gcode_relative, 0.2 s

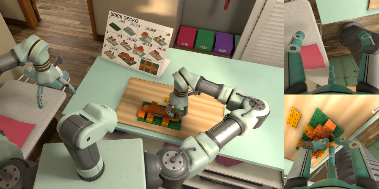R 410 -326 94, 0 1 -100, -98 18 0, 17, tips 0 -16 146, 15 9 147, -14 8 147. L 450 218 235, 0 0 -100, 0 -100 0, 142, tips 0 82 147, 71 -41 147, -71 -41 147. Base. Camera -209 -106 970, 65 -6 -76, -7 -100 2

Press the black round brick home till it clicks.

T1 G91 G1 X-0.6 Y0.2 Z1.3 A0.0 B0.0 C0.0 S9.1
T1 M100 (thumb) 0.0 3.8 0.0
T1 M100 (index) -2.9 -1.3 0.1
T1 M100 (middle) 3.1 -2.1 0.1
